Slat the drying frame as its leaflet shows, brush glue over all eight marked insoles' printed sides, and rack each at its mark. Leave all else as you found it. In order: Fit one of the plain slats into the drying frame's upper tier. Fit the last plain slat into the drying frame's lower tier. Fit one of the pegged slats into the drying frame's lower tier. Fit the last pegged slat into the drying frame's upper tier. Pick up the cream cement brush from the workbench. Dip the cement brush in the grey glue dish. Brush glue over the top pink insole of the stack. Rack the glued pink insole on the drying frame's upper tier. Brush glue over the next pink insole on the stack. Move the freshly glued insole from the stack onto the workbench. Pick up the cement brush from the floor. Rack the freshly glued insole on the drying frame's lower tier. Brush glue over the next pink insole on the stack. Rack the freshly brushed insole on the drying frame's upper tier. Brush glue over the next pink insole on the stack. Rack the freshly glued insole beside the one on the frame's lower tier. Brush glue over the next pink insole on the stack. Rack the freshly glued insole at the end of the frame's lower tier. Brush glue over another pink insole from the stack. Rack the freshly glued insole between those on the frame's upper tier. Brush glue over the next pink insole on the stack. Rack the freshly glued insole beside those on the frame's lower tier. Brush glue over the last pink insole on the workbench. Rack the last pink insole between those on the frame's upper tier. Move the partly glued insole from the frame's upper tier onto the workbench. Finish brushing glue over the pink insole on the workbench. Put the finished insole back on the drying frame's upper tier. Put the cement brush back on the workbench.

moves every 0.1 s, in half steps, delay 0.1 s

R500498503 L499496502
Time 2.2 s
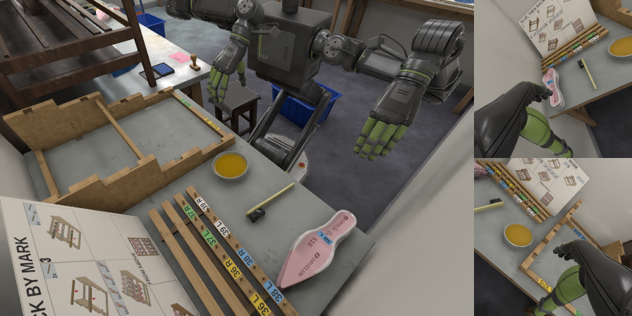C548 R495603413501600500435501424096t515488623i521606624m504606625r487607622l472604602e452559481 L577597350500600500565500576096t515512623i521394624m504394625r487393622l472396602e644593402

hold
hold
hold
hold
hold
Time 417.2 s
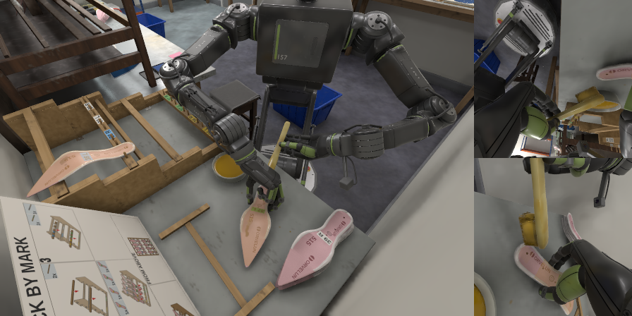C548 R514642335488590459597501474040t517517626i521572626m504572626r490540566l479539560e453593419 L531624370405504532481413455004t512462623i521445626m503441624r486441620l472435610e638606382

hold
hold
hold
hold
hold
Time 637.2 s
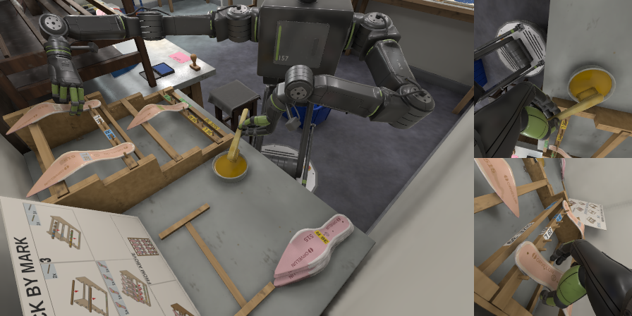C548 R368609406464588469571504429059t513511624i521585626m504585625r490540566l478539559e424576480 L502618385410541515457412481003t512461623i521444627m504442626r488443621l472435610e608591372

hold
hold
hold
hold
hold
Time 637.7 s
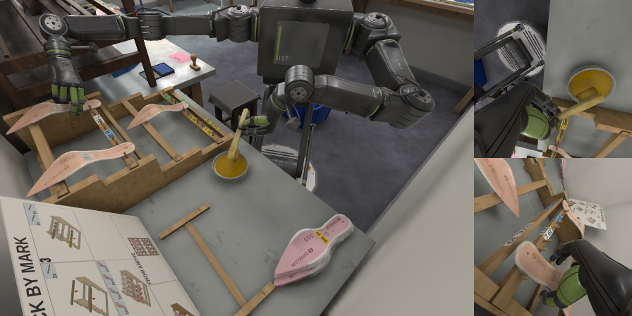C548 R368609406464588469571504429059t513511624i521585626m504585625r490540566l478539559e424576480 L502618385410541515457412481003t512461623i521444627m504442626r488443621l472435610e608591372

hold
hold
hold
hold
hold
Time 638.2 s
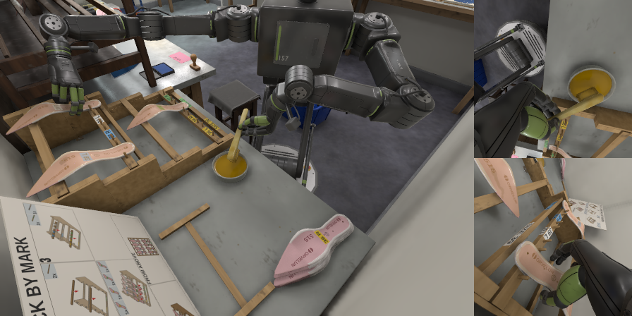C548 R368609406464588469571504429059t513511624i521585626m504585625r490540566l478539559e424576480 L502618385410541515457412481003t512461623i521444627m504442626r488443621l472435610e608591372

hold
hold
hold
hold
hold
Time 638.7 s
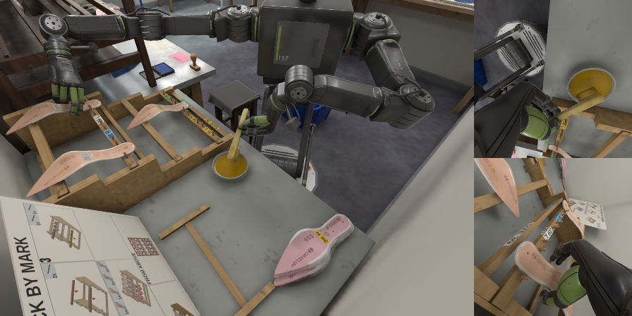C548 R368609406464588469571504429059t513511624i521585626m504585625r490540566l478539559e424576480 L502618385410541515457412481003t512461623i521444627m504442626r488443621l472435610e608591372

hold
hold
hold
hold
hold
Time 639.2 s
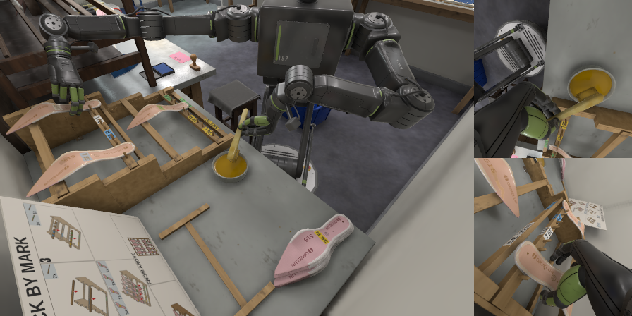C548 R368609406464588469571504429059t513511624i521585626m504585625r490540566l478539559e424576480 L502618385410541515457412481003t512461623i521444627m504442626r488443621l472435610e608591372

hold
hold
hold
hold
hold
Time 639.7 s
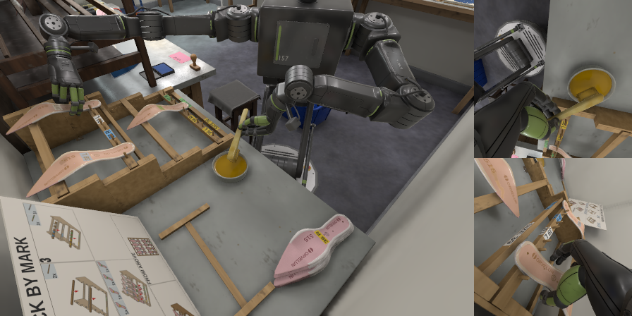C548 R368609406464588469571504429059t513511624i521585626m504585625r490540566l478539559e424576480 L502618385410541515457412481003t512461623i521444627m504442626r488443621l472435610e608591372

hold
hold
hold
R504468501t502503500i502498500m502497500 L508494485498492499500
R510442501t502504500i502490500m502490500 L513486466496484499500
